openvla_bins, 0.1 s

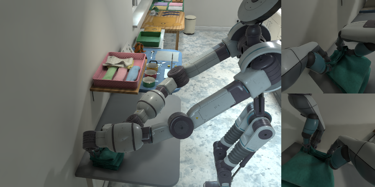R -217 296 1470, -33 75 57, -89 -44 7, 0, tips 21 50 151, 28 72 154, 5 70 154. L -259 351 1398, 26 74 62, 73 28 -63, 0, tips 24 -48 154, 34 -68 156, 6 -62 154. Base. Camera 1892, -1 -83 -56

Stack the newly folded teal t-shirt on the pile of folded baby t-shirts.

128 128 128 128 127 129 0 127 119 132 128 134 130 128 131 129 127 127 128 130 126 129 0 127 138 132 129 120 130 128 122 130 128 128 128
